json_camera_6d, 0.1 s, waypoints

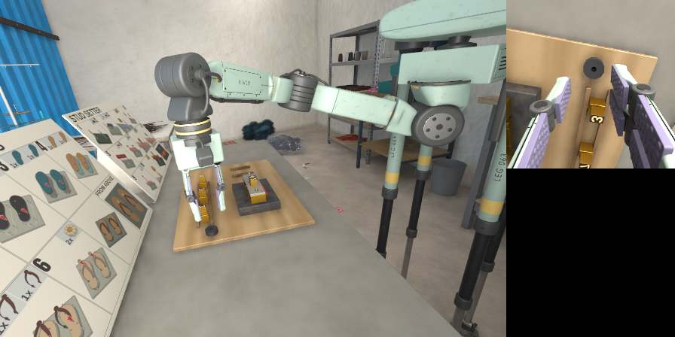R -91 74 501, 10 92 38, -92 23 -31, 39. Base. Camera 324, -9 -92 -37
{"arm": {"position": [-0.091, 0.074, 0.501], "rotation": [0.368, 0.320, -0.873, -0.924, 0.226, -0.307], "gripper": 0.039}, "base": [0.000, 0.000, 0.000]}

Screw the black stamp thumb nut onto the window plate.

{"arm": {"position": [-0.092, 0.093, 0.505], "rotation": [0.379, 0.313, -0.871, -0.921, 0.225, -0.319], "gripper": 0.039}, "base": [0.000, 0.000, 0.000]}
